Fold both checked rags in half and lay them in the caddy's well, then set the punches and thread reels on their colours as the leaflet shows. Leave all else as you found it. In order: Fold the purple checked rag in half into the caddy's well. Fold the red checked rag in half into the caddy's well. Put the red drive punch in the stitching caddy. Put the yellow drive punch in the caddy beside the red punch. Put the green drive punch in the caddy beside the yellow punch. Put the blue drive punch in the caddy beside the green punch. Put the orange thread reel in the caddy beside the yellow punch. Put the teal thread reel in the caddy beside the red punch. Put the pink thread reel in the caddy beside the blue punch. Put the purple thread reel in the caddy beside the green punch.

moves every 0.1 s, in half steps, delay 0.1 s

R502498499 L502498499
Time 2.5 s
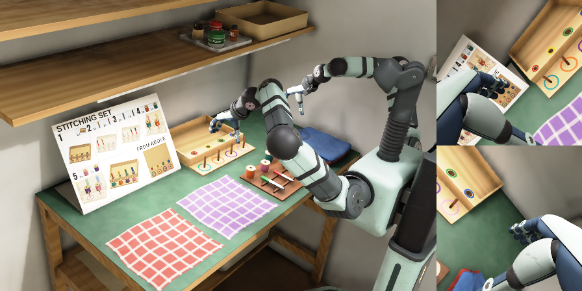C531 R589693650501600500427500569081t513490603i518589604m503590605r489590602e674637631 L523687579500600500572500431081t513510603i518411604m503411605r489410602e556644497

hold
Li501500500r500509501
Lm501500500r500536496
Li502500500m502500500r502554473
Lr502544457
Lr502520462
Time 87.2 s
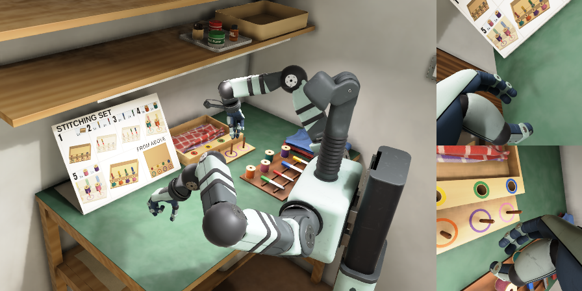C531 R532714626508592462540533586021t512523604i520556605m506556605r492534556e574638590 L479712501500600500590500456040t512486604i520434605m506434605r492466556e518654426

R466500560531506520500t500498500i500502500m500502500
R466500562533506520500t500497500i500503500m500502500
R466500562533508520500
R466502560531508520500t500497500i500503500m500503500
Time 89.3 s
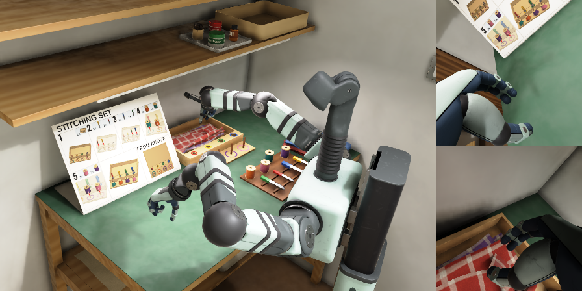C531 R503726675476596512544500590033t512516604i520562605m506563605r492534556e555667601 L479712501500600500590500456040t512486604i520434605m506434605r492466556e518654426

R514534501505502490500
R516540503505502488500
R512540501503502488500
R508534500502502494500
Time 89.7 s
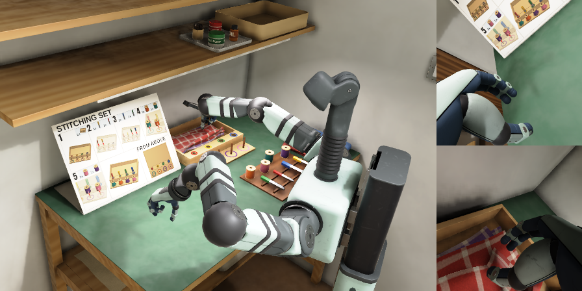C531 R505734676485598516545493589033t512516604i520562605m506563605r492534556e552672600 L479712501500600500590500456040t512486604i520434605m506434605r492466556e518654426

R506526500
R504516500
hold
hold
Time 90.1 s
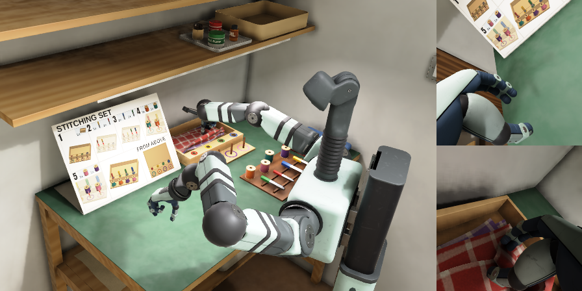C531 R506739676486598516545492589033t512516604i520562605m506563605r492534556e551677600 L479712501500600500590500456040t512486604i520434605m506434605r492466556e518654426

hold
Rt500501500m500499500
R504500500t500505500i500496500m500495500
hold
Rm500495500
Rt500503500i500496500m500495500
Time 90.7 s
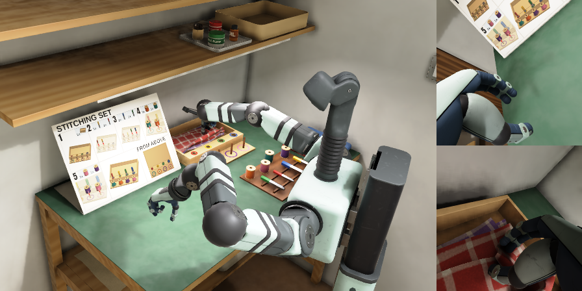C531 R506739675486598516545492589026t512520604i520559605m506558605r492534556e551677600 L479712501500600500590500456040t512486604i520434605m506434605r492466556e518654426

Rt500503500m500495500
Rt500503500i500497500m500495500
Rt500504500i500496500m500495500
Rt500504500m500495500
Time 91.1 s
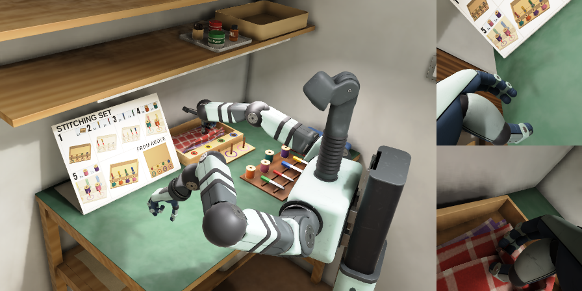C531 R506739676486598516545492589019t513522604i520555605m506553605r492534556e551677600 L479712501500600500590500456040t512486604i520434605m506434605r492466556e518654426

Rt500504500i500496500m500495500
Rt500504500i500496500m500495500
Rt500504500i500496500m499495500
Rt500505500i500496500m499495500
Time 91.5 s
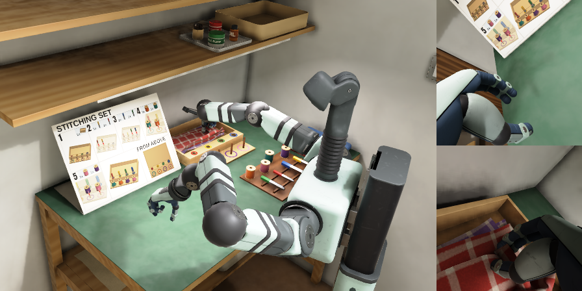C531 R506739676486598516545492589009t513526604i520550605m506547605r492534556e551677600 L479712501500600500590500456040t512486604i520434605m506434605r492466556e518654426

Rt500505500i500496500m500495500
Rt500505500i500496500m500495500
Rt500505500i500496500m500494500
Rt500507499i500495500
